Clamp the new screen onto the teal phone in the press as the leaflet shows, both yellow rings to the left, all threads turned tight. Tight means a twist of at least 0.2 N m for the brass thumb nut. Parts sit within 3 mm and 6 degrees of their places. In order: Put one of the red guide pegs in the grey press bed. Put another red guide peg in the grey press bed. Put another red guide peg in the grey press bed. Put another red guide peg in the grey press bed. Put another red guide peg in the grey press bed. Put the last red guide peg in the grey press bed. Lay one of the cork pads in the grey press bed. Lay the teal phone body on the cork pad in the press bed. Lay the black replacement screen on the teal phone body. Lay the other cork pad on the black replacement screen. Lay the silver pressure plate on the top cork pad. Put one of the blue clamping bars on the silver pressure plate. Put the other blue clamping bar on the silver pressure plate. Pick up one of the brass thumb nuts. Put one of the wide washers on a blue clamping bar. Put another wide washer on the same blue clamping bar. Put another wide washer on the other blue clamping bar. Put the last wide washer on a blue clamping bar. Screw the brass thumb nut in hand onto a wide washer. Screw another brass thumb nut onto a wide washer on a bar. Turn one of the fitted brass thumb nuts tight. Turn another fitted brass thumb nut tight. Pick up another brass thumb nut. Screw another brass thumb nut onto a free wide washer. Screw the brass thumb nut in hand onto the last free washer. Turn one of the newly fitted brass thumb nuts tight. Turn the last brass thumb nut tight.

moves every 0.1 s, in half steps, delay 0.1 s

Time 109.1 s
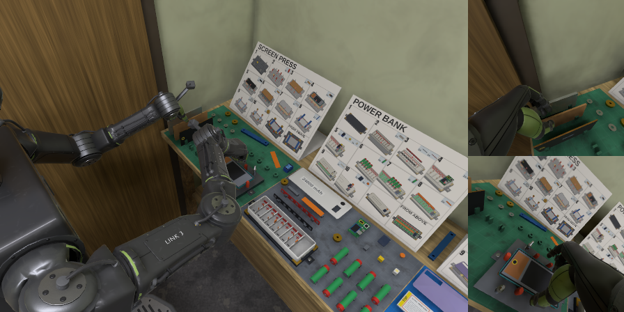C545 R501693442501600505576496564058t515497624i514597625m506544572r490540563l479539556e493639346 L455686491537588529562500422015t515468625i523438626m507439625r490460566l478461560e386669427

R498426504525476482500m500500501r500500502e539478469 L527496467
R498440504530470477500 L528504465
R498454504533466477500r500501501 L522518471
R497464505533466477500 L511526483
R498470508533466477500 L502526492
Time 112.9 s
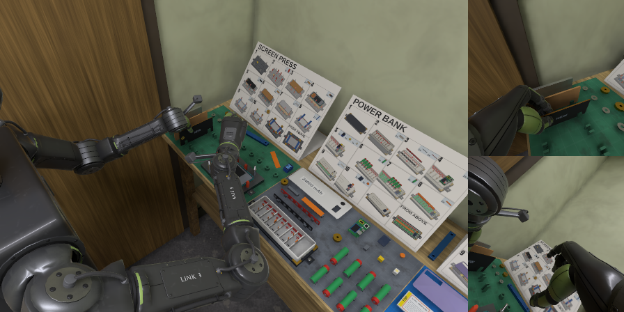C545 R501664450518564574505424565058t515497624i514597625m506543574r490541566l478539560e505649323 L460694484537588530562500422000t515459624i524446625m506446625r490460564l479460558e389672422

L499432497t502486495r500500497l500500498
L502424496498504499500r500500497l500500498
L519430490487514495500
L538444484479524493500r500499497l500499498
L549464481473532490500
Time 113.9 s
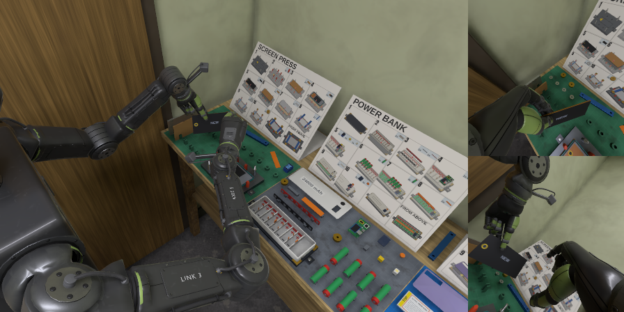C545 R501664450518564574505424565058t515497624i514597625m506543574r490541566l478539560e505649322 L478672476550585483526466409000t515459624i523447625m507447625r490459557l478459552e399661429

L552490478473534488500
L552490478472534489500r499499499
L551490480472534489500
L548492482474532489500
L538492484480524491500
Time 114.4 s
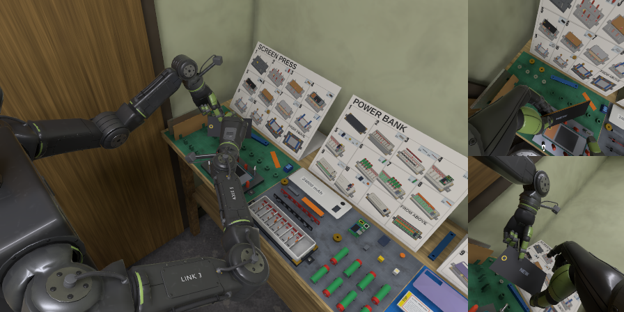C545 R501664450518564574505424565058t515497624i514597625m506543574r490541566l478539560e505649322 L493670469546570445492442419000t515459624i523447625m507447625r490458556l478458551e410651431

L525494486488516493500
L511494492495508497500
L500496496498502499500
hold
hold
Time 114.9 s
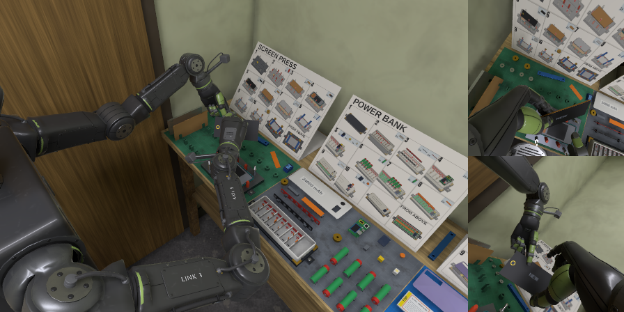C545 R501664450518564574505424565058t515497624i514597625m506543574r490541566l478539560e505649322 L497669467542563434481435426000t515459624i523447625m507447625r489458556l478458551e415643431

hold
hold
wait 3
R501510514502502501500e487504520
R505524532501504503500e472516535
R506530535499506502500
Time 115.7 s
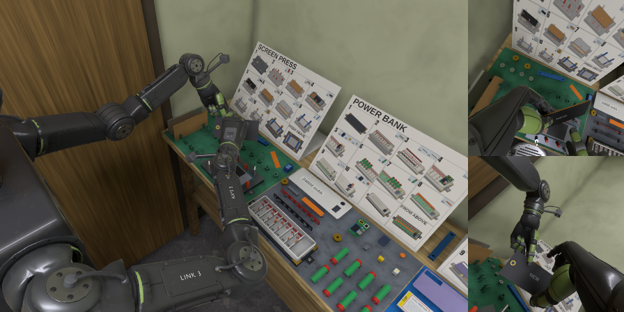C545 R502666452518564575506424564058t515497624i514597625m506543574r490541566l478539560e504649324 L497669467542563435482435426000t515459624i523447625m507447625r489458556l478458551e415643431

R506528531
R505522525500502500500
R504516518
R502508508
hold
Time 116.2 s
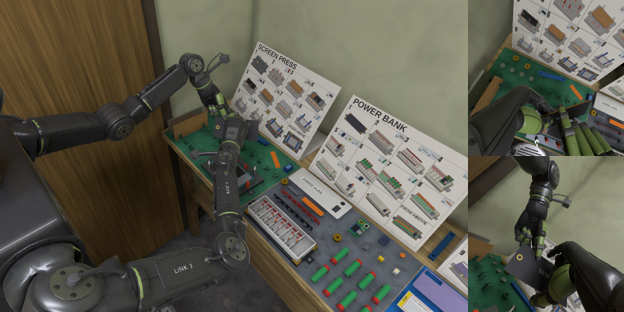C545 R504673460519565574508424565058t515497624i514597625m506543574r490541566l478539560e496654332 L497669467542563435482435426000t515459624i523447625m507447625r489458556l478458551e415644431

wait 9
R500496496
hold
hold
hold
R499496497502500501500t500505500i501495500
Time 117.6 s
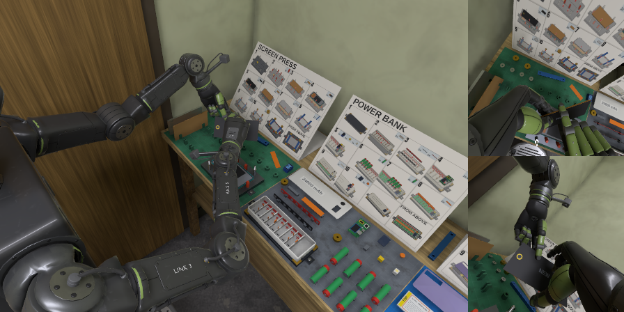C545 R504673460519565574508424565058t515497624i514597625m506543574r490541566l478539560e496655332 L497669467542563435482435426000t515459624i523447625m507447625r489458556l478458551e415644431

hold
Ri500496500
Rt500504500i500495500
Rt500505500i500495500
Ri500495500
Rt500504500i500495500
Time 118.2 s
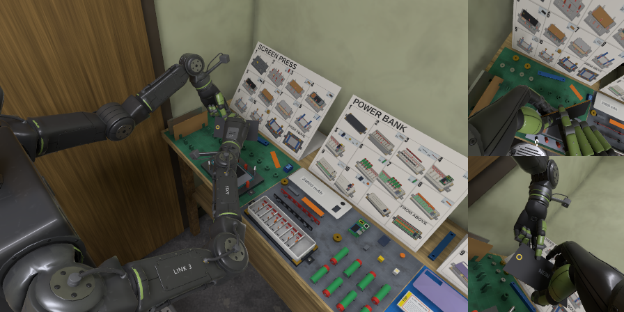C545 R504673460519564574509424564047t515504624i515588625m506543574r490541566l478539560e495655332 L497669467542563435482435426000t515459624i523447625m507447625r489458556l478458551e415644431

Rt500502500i500498500
Rt500506500i500494500m500500497r500500498l501500498
Rr500500497
Rt500506500i500494500m500500497l501500497
Rt500506500i501493500m500500497r500500497
Rm500500497r500500497l500500498
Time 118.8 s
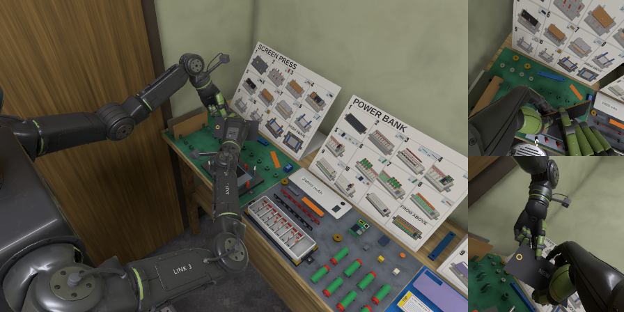C545 R504673460519564574509424564045t515506624i515587625m506543571r490540563l479539557e495655332 L497669467542563435482435426000t515459624i523447625m507447625r489458556l478458551e415644431

Rm500500497l500500498
Lt502489496i499505498m499505498
Ri500494500m500501498r500501498l500501498 Lt501496499i500502499m500502499
L499496497502502501500t500501500i500499500m500499500
L499498497502500501500t500503500i500497500m500497500
L497494501500498500500t500505500i500495500m500495500
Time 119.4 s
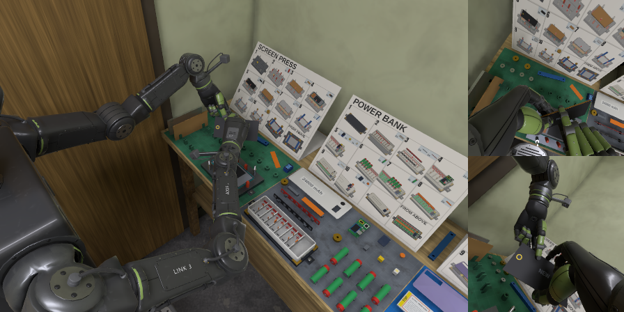C545 R504673460519564574509424564045t515506624i515587625m506544567r490541559l478540554e495655332 L497669467541563435481436426001t515461625i524446625m507445625r489458556l478458551e415643431

L488482514t500508500i500493500m500493500r500500503l500502504
L476470528500498500500t500506500r500501504l500501503
L459474535510488503500t500503500r500502507l501502506
R497498496499502502500 L444486534520478506500m499499500r500500504l501501502
R498500492493508505500 L435502529527468510500r500500504l500500502e447552506
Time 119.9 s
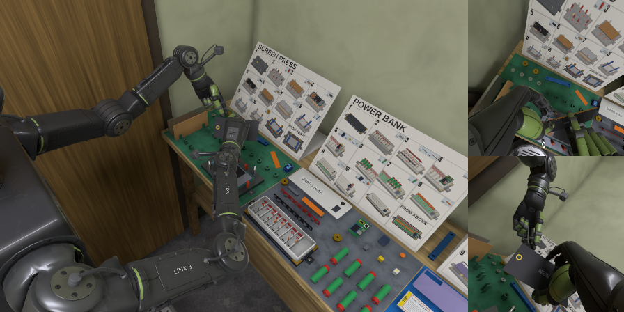C545 R504673460519565574509424564045t515505624i515587625m506545566r490541559l478540554e495655332 L491665474545567441488439422015t515468624i524438625m507438625r490459562l478460555e413642434

R497502485485514510500 L434512522530464511500l500500502e444552502
R498506478479520514500 L436518518532462512500r500500502
R497512476475524518500 L438520519532462512500r500500502
R495514475472526519500 L438520519532462512500l501500502
R495514475471528521500e506462523 L437518521532460512500r500501501
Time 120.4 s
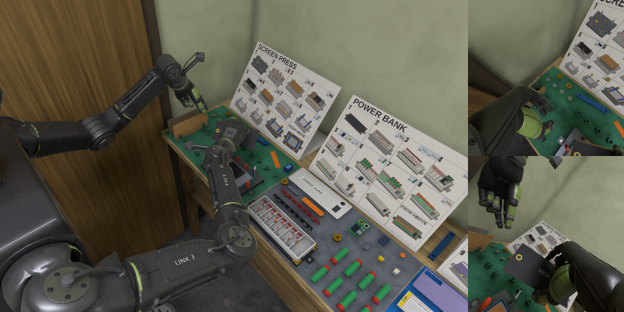C545 R503676455521579558530438573045t515505624i515587625m506545566r490541559l478540554e500647333 L474670483551584480523465409015t515468625i524438625m506438625r490459565l478461558e398657433

R495512475471528521500 L437520521532460512500
R497512476471528521500 L440522520531462514500
R497514476471528521500 L445528518530464511500
R497514476471528521500 L451536515527468510500
R497514476472526519500 L470542509517480507500
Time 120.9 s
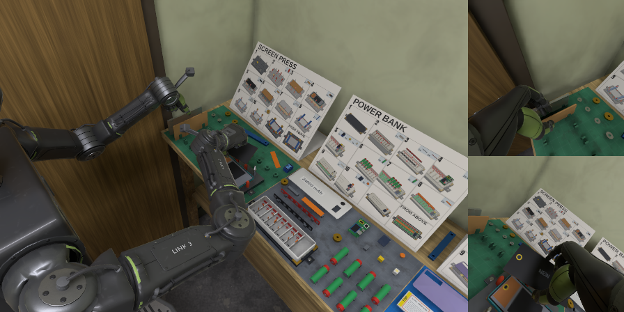C545 R502681448515595529559468574045t515505624i515587625m506545566r490541559l478540554e499640339 L457677491541588523557495418015t515468625i524438625m506438625r490460566l479461559e388665431

R499516477472526519500 L487540502507492504500
R499528477474526520500e474490532 L497524496
R498540478477522517500e475490530
R499544486486514509500e480494521
R501538494e485504510
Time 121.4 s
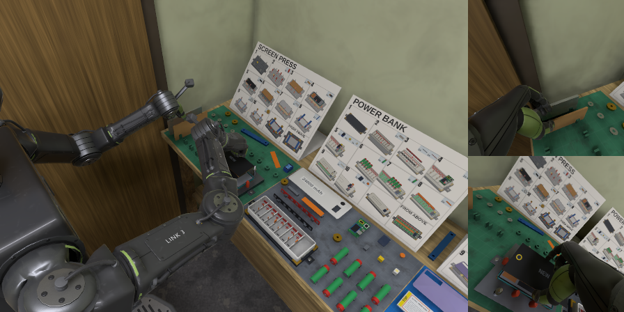C545 R501690442501600504577497563045t515505624i515587625m506545566r490541559l478540554e494637347 L454684492537588530562500422015t515468625i524438625m506438625r490460566l479461559e385669428

R500522496
R500506496500500500500
L499498497
hold
hold
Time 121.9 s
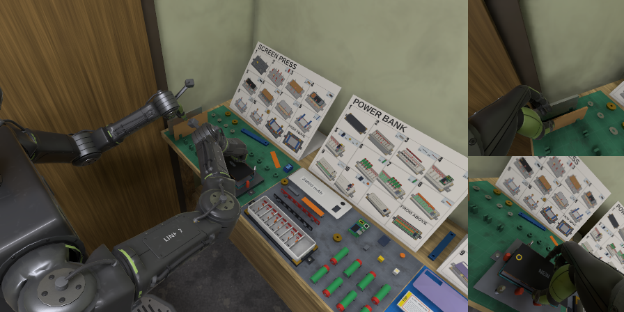C545 R501695442501600503578497562045t515505624i515587625m506545566r490541559l478540554e492638348 L454685492537588530562500422015t515468625i524438625m506438625r490460566l479461559e385669428

hold
hold
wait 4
L502496496
hold
hold
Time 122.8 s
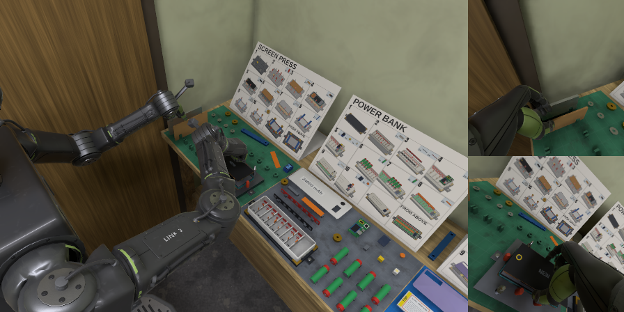C545 R501695442501600503578497562045t515505624i515587625m506545566r490541559l478540554e492638348 L454685492537588530562500422015t515468625i524438625m506438625r490460566l479461559e385669428

hold
R500506496501500503500 L501508498
R500516496501498503500 L502520496
R502520496502498501500 L501526494
R502516496 L500524496e496502498
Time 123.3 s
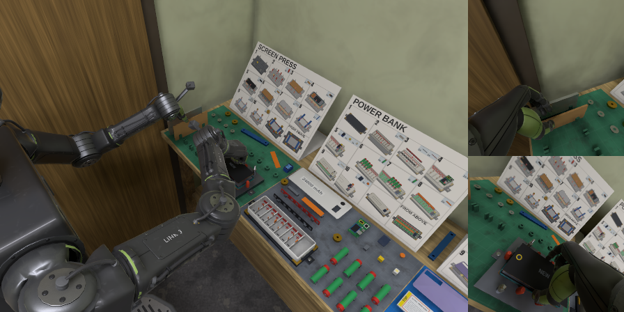C545 R501697442500600503578498563045t515505624i515587625m506545566r490541559l478540554e492639348 L455688492537588530562500422015t515468625i524438625m506438625r490460566l479461559e385669427

R499512497 L500522496
R499510497 L500520496
R499506497 L502512496
hold
hold
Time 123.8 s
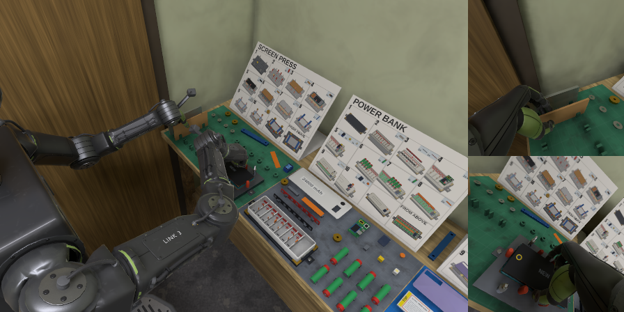C545 R501701442500600504578498563045t515505624i515587625m506545566r490541559l478540554e491641347 L455693492537588530562500422015t515468625i524438625m506439625r490460566l479461559e385670426

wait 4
Lm501499501
hold
hold
Rt500503500i500497500
Rt500499500i500499500
Rt500498500i500502500
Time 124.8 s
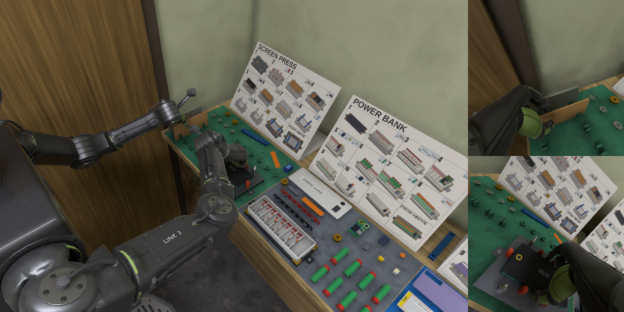C545 R501701442500600504578498563046t515505624i515587625m506545566r490541559l478540554e491641348 L455693492537588530562500422015t515468625i524438625m507438626r490460566l479461559e385670426

Rt500496500i500504500 Lm499499500
Ri500505500
Rt500498500i500504500m500500502r500500502l500500502
Rm500499505r500498503 Lm500499500
Rm500499505r500498503
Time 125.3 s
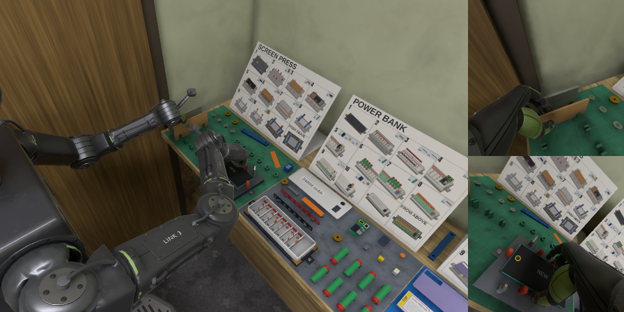C545 R501701442500600504578498563052t515501624i515592625m506544568r490541560l478540555e491641348 L455693492537588530562500422015t515468625i524438625m506438625r490460566l479461559e385670426

Rm500499505r500499503l500500502
Rm500500503 Lm500499500
Rr500500502l500500502
Rr500500502
Rm500500501l500500501
R499484497t500496500i500504500r500501502l501499502 Lt500495500i500505500m500504500
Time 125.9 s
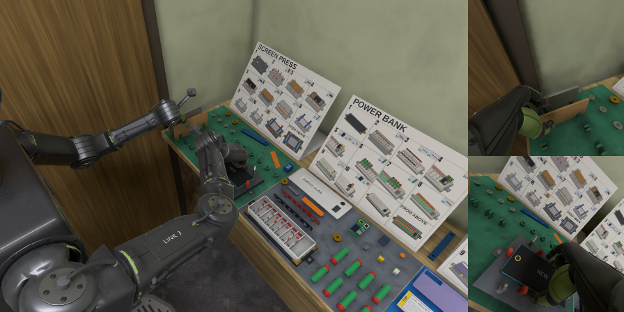C545 R501701442500600504578498563052t515501624i515592625m506544574r490539565l478540558e491641348 L455693492537588530562500422015t515468625i524438625m506439625r490460566l479461559e385670426

R499460497 L498498499499500502500
R499436497503498499500 L496498498t500495500i500505500m500505500
R499424497506496497500i500501500e524468493 L496496498501500498500t500495500i500505500m500505500
R500422500512488490500e531466485 Lt500495500i500505500m500505500
R499428502520478483500 Lt500495500i500506500m500505500
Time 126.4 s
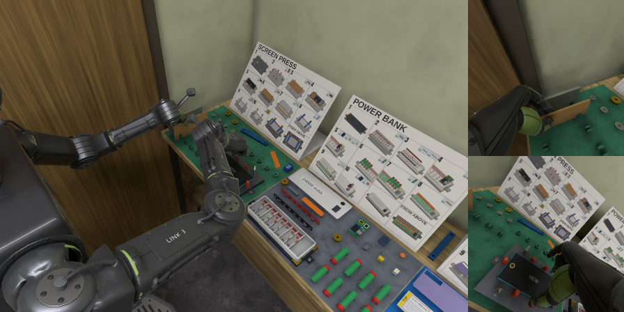C545 R501687442502600507576493565058t515497624i515597625m506543574r490540566l479539560e495636346 L454693492537588530562500422003t515462625i524445626m506445625r490460566l479461559e384670426

R498440504529470479500 Lt500496498i499502499m500501499
R497454505533466477500 Lt501491496i499504498m500503498r500500498l500500499
R497464505533466477500 L501486498t502485494i498505497m499505497r500500497l500500497
R497470505533468477500 L499464497t502485494i498506497m499506497l501500497
R499472506533468477500 L499442497i498507497r500500497
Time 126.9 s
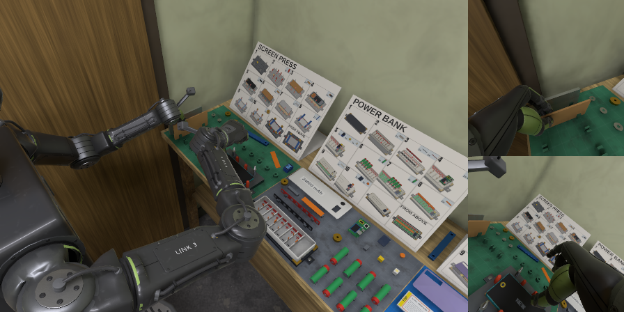C545 R501673445517591537550460577058t515497624i515597625m506543574r490540566l479539560e504634336 L454691492537588530562500422000t515461624i524446626m506446625r490460564l478461557e384670426

R499474506533466477500 L502426496500502500500t502486495r500500497l501499498
R500474504533466477500 L514424491495508497500i499508497l500500498
R500474504533468477500 L533438481483520493500m500507497r500500497l500500498e524472519
R502478505528472481500 L549458472475530491500l500500498e528472515
R503484504521480486500 L557474469473534490500r500499497l500499498e532478508
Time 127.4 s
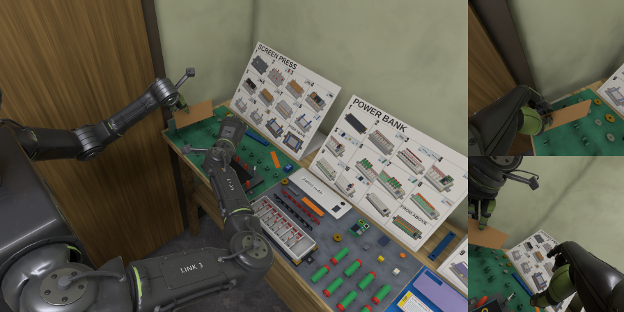C545 R501665449519572567515430570058t515497624i515597625m506543574r490540566l479539560e508642325 L459675489543589518554491416000t515460624i524446625m506446625r490460560l479460554e388665430

R500490500514488491500 L560486468472534489500e534482504
R498496499506494497500 L560490468470534489500e537480504
R498496499503498499500 L563490468473534488500t501487495r500499498l500499498e538476502
L563490468473536488500
L561490467472536489500
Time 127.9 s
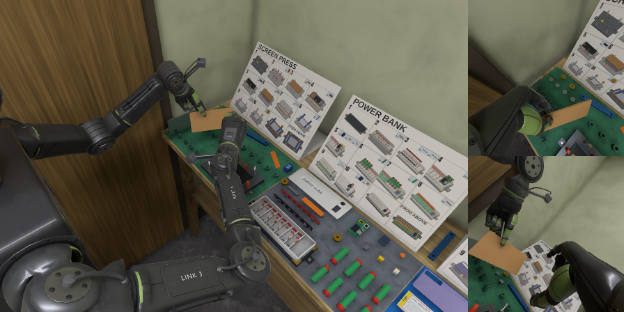C545 R501664450517565574505424565058t515497624i515597625m506543574r490540566l479539560e506647322 L477671479551584479522464409000t515460624i524446625m506446625r490459557l478459552e397659432

R499498497 L563490468472534489500r500498499
L562492469472532489500
L559492470473532488500
L551492473478528491500
L537492477483522493500
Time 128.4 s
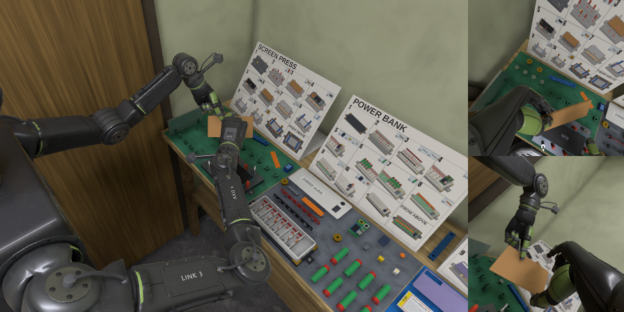C545 R502664450517565574505424565058t515497624i515597625m506543574r490540566l479539560e506648322 L494669470546568443490440421000t515460624i524446625m506446625r490457556l478458551e410649432

L522494484489512494500
L508496493496504498500
hold
hold
hold
hold
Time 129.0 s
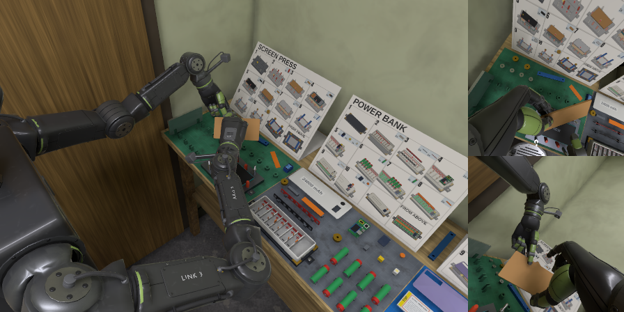C545 R501664450517565574505424565058t515497624i515597625m506543574r490540566l479539560e506648322 L498669467542563435482435426000t515460624i524446625m506446625r490457556l478458551e415642432

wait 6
L496498498
hold
hold
hold
R503510515496502498500
R505522532495502497500
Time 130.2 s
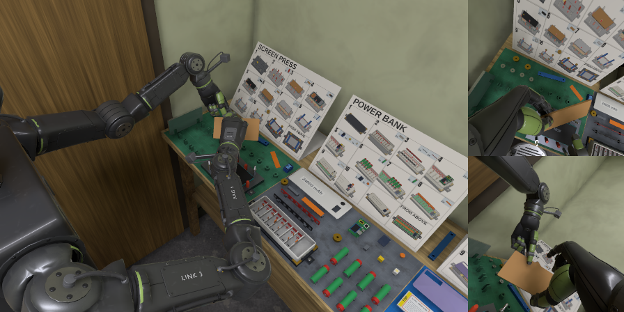C545 R501664450517565574505424565058t515497624i515597625m506543574r490540566l479539560e506648322 L498669468542563435482435426000t515460624i524446625m506446625r490457556l478458551e415642432

R507526538495502497500
R508524532496502498500
R506520523498502499500
R505516516
R502508508
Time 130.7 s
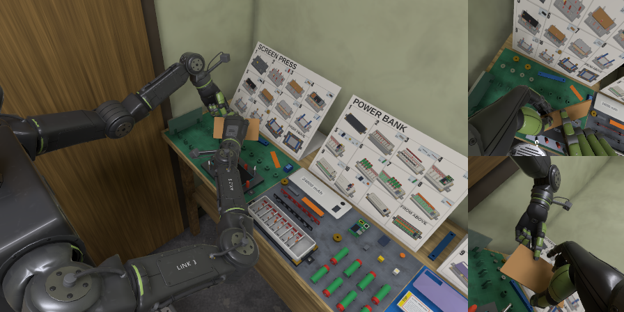C545 R504671459520567571505427568058t515497624i515597625m506543574r490540566l479539560e500649331 L498669468542563435482435426000t515460624i524446625m506446625r490457556l478458551e415642432

hold
hold
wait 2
Lt501487496m499507496
hold
hold
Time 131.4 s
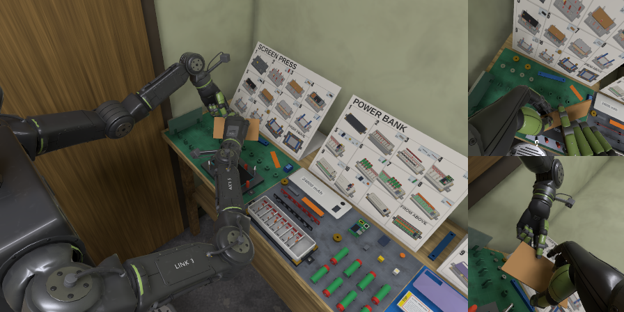C545 R504672460520567571505427568058t515497624i515597625m506543574r490540566l479539560e498650333 L498669468542563435482435426000t515461624i524446625m506446625r490457556l478458551e415642432

hold
Rt500506500i500495500
R498496499499498502500
R498496499500500500500t500505500i500495500
Rt500505500i500495500
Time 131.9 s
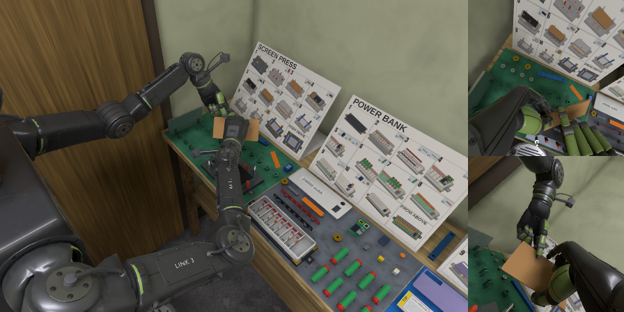C545 R504672460519568571505427568051t515502624i515592625m506543574r490540566l479539560e498650333 L498669468542563435482435426000t515461624i524446625m505446625r490457556l478458551e415642432

R497498496t500501500i500495500
Ri500495500
Rt500505500m500500499r500500499
Rt500508501i501495501m500500497r500500497l500500497
hold
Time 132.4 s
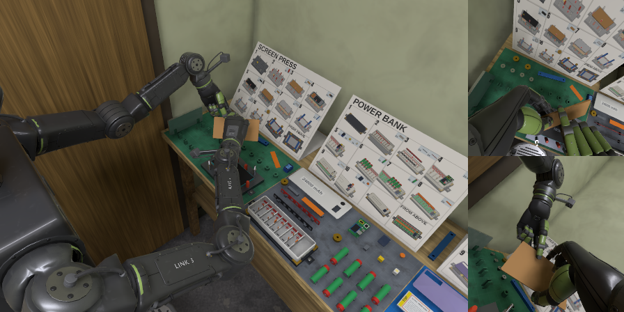C545 R504672460520567571505427568048t515503624i515589625m506543574r490540566l479539559e498650333 L498669468542563435482435426000t515461624i524446625m505446625r490457556l478458551e415642432

Rt500508500i500493500m500500497r500500497
Ri500493500m500500497r500500497l500500498
Rm500500497r500500497l500500498
hold
Rm500500497r500501498l500501498
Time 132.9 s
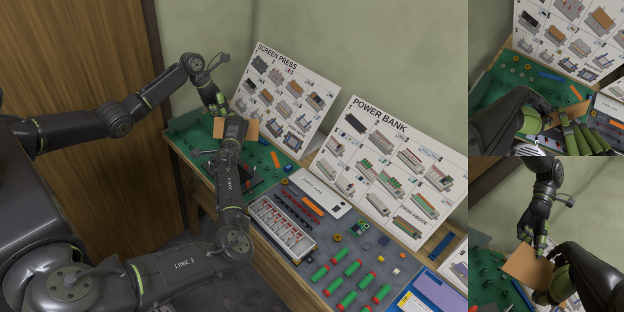C545 R504672460520567571505427568047t515504624i515589625m506544569r490540561l479540555e498650333 L498669468542563435482435426000t515461624i524446625m505446625r490457556l478458551e415642432

Lt501490496i499506498m500505497
Lt500497499i499502499m500502499
L497498496500502500500t500501500i500499500m500499500
Lt500503500i500497500m500497500
L496494498t500505500i500495500m500495500
L489480512501498498500t500509500i500490500m500491500r500502504l500501504
L476468528503496499500t500507500i500493500l500501503
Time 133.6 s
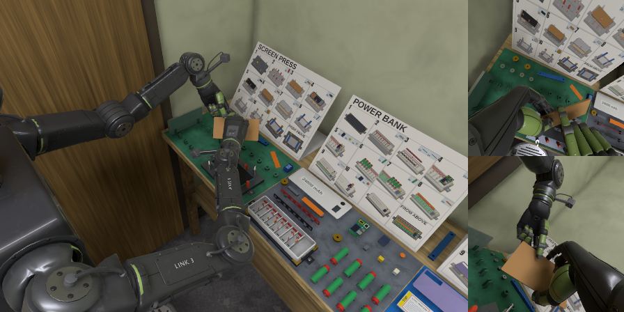C545 R504672460520567571505427568047t514504624i515589625m506544566r490541559l478541554e498650333 L497669468541563434481435426006t515464624i524443625m506443625r490457556l478458551e415642432

L457474538510488503500t500504500r500502507l501502506
Re504488505 L441490543519478508500m501499500r500500504l500500503
R498500492493508505500 L428508541526468511500r500500502l500500503
R497504485485516510500 L427516536530464511500r500500502l500500502
R495508479480522517500 L426522533532462512500
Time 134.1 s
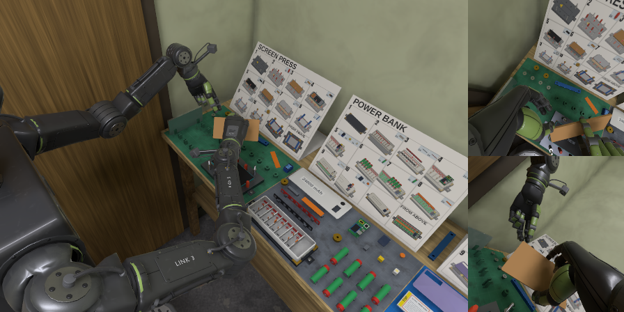C545 R504673460520569569508428569047t514504624i515589625m506544566r490541559l478541554e500647334 L485666479548572450497445417019t515471624i524436625m506436625r490459562l478460557e406647435

R495512475476526519500 L428524534532460512500r500500502
R496514473474528520500 L428524534532460512500r500500502l501500501
R495516475474530520500 L428524534534462513500
R494514477474530520500 L429524535534462513500r500501501
R495514475473528522500 L432526534532462512500l500501501
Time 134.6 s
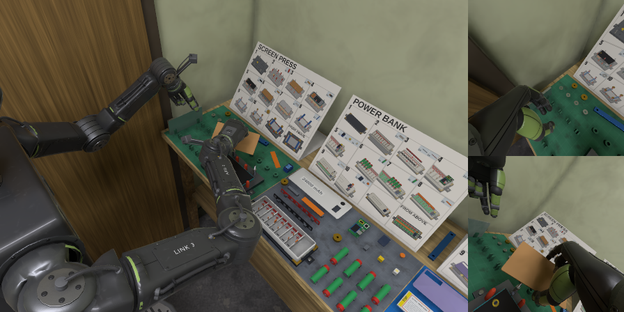C545 R503677453521586547537448577047t514504624i515589625m506544566r490541559l478541554e502637337 L465673491549587494535474410019t515471624i524436625m507436625r490459565l479460559e391660434

R498514474473528522500 L437534530530464511500e465520493
R497516476474528520500 L446542526527468510500
R497516476474530520500t501507500m500501500r499501499 L466544516515480506500
R497518476474530520500 L486540504505492503500
R499528477476526519500 L496524498
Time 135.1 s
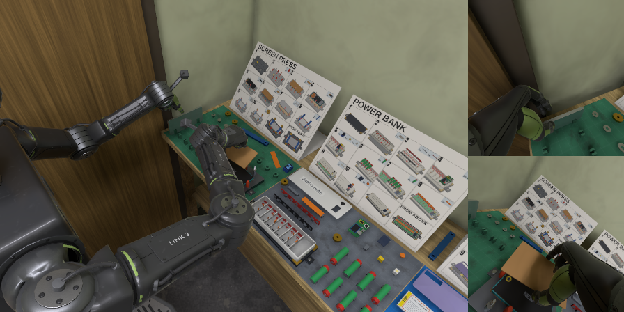C545 R501683446511597519565478572047t515504624i515589625m506544566r490541559l478541554e498634343 L449684501538588529562499421019t515471624i524436625m507436625r490460566l478461560e382666431

R498540478480522517500
R499546486485514510500
R499540493494506503500
R498524495
hold
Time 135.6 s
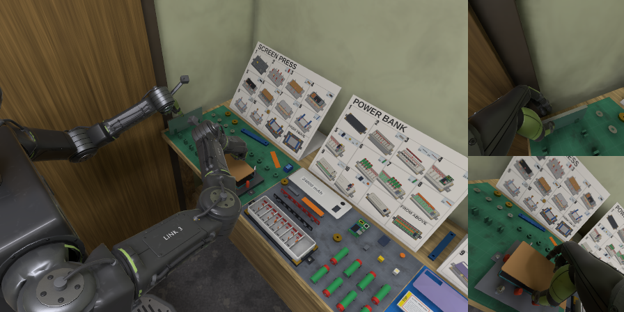C545 R500694442501600502578498562048t515504624i515589625m506544566r490542559l478541554e492637348 L449687501537588529562500422019t515471624i524436625m507436625r490460566l478461560e382667430

hold
hold
R501496498
hold
hold
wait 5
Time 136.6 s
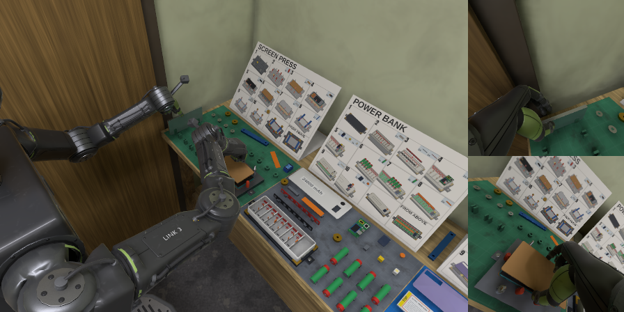C545 R500695442501600502578498562048t515504624i515589625m506544566r490542559l478541554e492637348 L449687501537588529562500422019t515471624i524436625m507436625r490460566l478461560e382667430

L502496496
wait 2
L499498497
R500498496 L499500497
R502506496497498501500 L499510497
R502516496496496500500 L500518496
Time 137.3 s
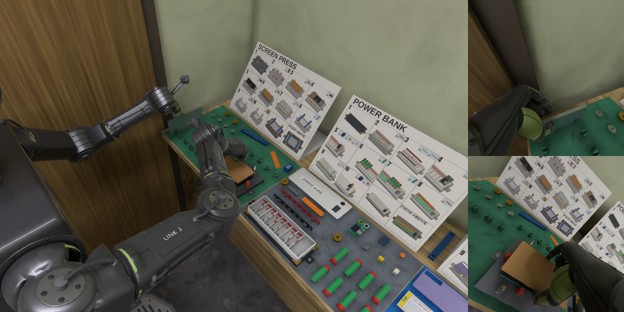C545 R501695442501600502578498562048t515504624i515589625m506544566r490542559l478541554e492637348 L449687501537588529562500422019t515471624i524436625m507436625r490460566l478461560e382667430

R499518497496498500500 L503524495
R499518497 L503524495
R499516497 L502522496
R500516496 L502520496503502499500
R499508497 L500512496
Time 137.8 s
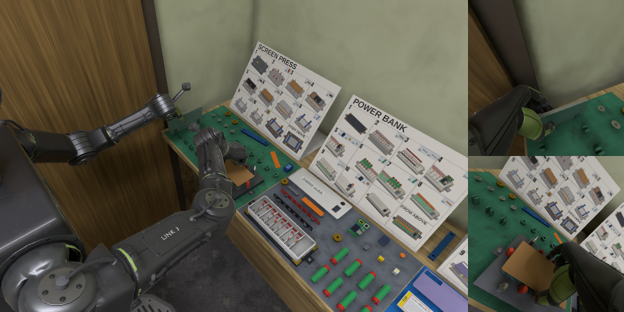C545 R501701442501600499577500564048t515504624i515589625m506544566r490542559l478541554e490639349 L450694501537588530562500422019t515471624i524436625m507436625r490460566l478461560e382669428

L498506495500500500500
Lr500500502
hold
hold
Lr499499503
hold
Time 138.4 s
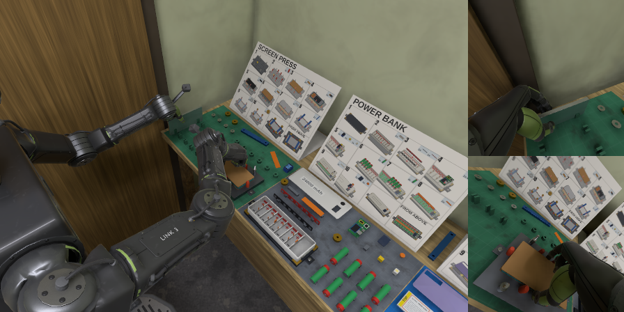C545 R501701442501600499577500563048t515504624i515589625m506544566r490542559l478541554e489640350 L450695501537588530562501421019t515471624i524436625m507436625r490460565l478461560e382669428

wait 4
R501500498 Lr500500503
hold
Lr501500503
hold
hold
Rt500504500i500497500 L501506498498500499500t500495500i500505500m500504500r500500501
R499500497502500501500t500501500i500500501 Lr499500500
